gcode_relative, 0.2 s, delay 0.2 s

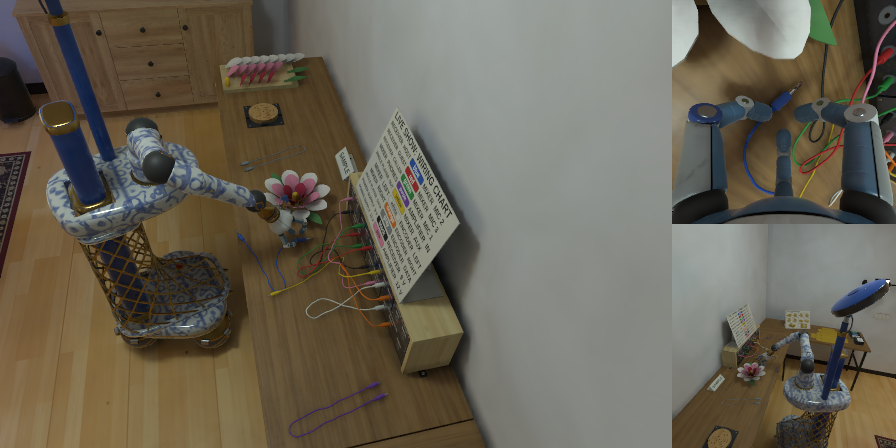R 424 -430 38, 54 -16 -83, 15 -95 28, 28, tips 0 -23 132, 18 11 132, -19 10 131. Base. Camera -141 -1496 1430, 38 56 -74, 86 -52 5

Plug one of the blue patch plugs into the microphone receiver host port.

G91 G1 X2.5 Y-0.5 Z-4.9 A0.0 B0.1 C0.4 S28.2
M100 (index) 2.1 1.0 0.8
M100 (middle) -1.7 0.2 0.5
